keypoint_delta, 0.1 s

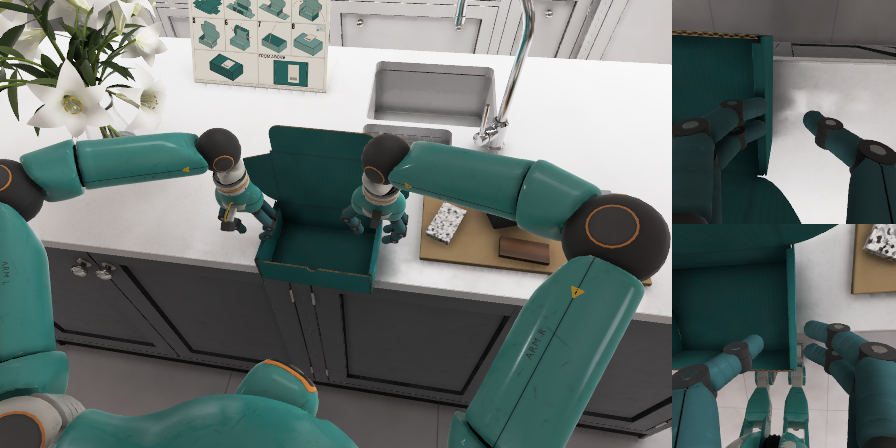R 38 687 501, -5 98 18, 98 9 -18, 36, tips 0 -27 145, 12 25 147, -12 26 147. L -206 735 548, 4 100 5, -98 3 19, 31, tips 0 26 146, 12 -22 145, -12 -23 146. Base. Camera 824, -4 80 60, 100 5 0

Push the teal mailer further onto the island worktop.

R500499501495499502504499500t500499501i500500500m500500500 L500494500483499503504501499t500500500i500488505m500491503 B500500500
